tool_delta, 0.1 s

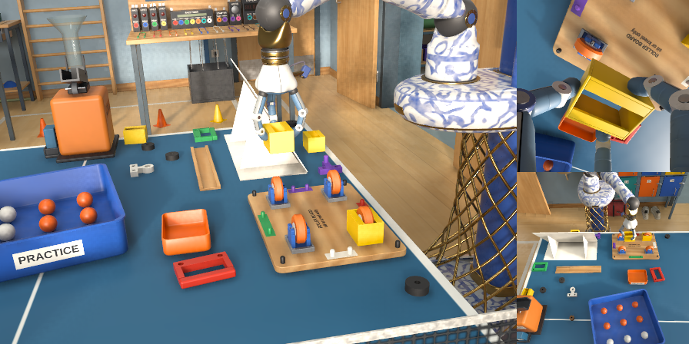R 25 354 1126, 0 100 1, 20 1 -98, 56, tips 0 -34 146, 31 19 146, -33 19 146. Base. Camera 566, -2 37 93, 100 5 0

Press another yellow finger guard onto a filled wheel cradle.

R506499502500500500485t500518494i473488489m527487490 B500500500
